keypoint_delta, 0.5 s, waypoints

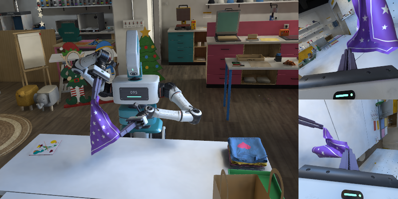R -316 504 1392, -14 74 -65, -52 -62 -59, 3. L -186 712 1357, -60 16 -79, -73 30 61, 2. Base. Camera 1725, -1 35 94, 100 4 0

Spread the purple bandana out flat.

R483511511526507507526504497 L539453499495540520483538522 B500500500
